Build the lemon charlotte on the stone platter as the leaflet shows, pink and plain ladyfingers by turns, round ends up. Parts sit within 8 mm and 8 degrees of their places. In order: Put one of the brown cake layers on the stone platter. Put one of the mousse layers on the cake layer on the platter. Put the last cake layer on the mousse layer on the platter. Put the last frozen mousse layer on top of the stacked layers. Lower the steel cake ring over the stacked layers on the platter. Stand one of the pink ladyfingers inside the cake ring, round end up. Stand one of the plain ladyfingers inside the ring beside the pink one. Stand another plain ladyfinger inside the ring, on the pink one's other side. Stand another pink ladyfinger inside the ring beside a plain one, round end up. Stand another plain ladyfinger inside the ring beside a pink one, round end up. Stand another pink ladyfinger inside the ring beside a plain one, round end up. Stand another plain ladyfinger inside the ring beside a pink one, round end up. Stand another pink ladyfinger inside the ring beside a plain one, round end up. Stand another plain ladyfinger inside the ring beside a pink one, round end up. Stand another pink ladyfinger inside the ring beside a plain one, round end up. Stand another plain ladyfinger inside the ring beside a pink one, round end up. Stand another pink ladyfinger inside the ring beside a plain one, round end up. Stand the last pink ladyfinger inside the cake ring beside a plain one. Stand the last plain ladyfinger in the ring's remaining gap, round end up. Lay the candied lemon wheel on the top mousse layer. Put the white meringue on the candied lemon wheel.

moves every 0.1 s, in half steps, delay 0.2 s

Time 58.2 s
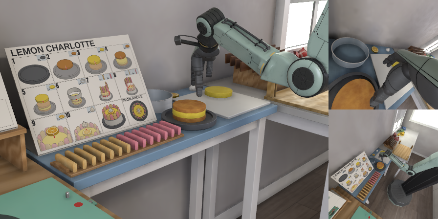C519 R536602604500600499501501600115t520487648i531625649m508626650r486549579e598569514

R553510614
R553512616
R551516614
R548522606
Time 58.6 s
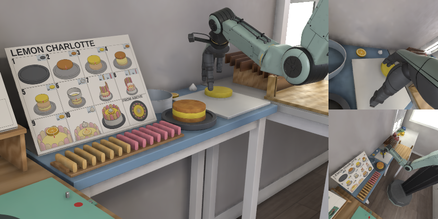C519 R548605629500600499501501600115t520487648i531625649m508626650r486549579e598565527

R543528594
R530532561
R515534527
R503522506
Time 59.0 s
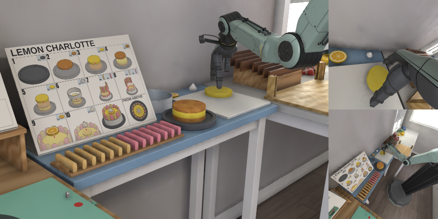C519 R558610651500600499501501600115t520487648i531625649m508626650r486549579e598559542

R500506500
hold
hold
R500516500t500501501i500496501m500498500
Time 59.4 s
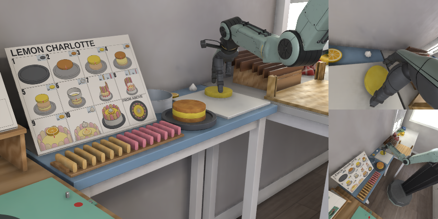C519 R559614652500600500501500600115t520487648i531625649m508626650r486549579e598557544

R500530500t500504501i500493501m500495500
R500524500t500506501
R500510500t500505501i500496500m500495500
Ri500496500m500495500
